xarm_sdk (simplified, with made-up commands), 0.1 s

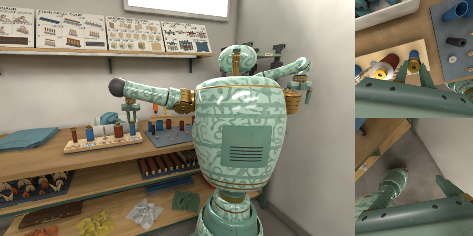R 319 -419 267, 0 0 -100, 0 -100 0, 110. L 335 596 134, 0 1 -100, -6 -100 -1, 30. Base. Camera -737 209 445, 96 7 -26, 7 -100 -1
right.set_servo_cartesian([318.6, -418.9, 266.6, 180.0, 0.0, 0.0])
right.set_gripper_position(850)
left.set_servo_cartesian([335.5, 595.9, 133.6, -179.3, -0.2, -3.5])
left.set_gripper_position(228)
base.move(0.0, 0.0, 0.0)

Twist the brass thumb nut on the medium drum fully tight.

right.set_servo_cartesian([318.6, -418.6, 266.8, 180.0, 0.0, 0.0])
left.set_servo_cartesian([334.9, 596.3, 132.1, -179.3, -0.2, -20.0])
left.set_gripper_position(0)
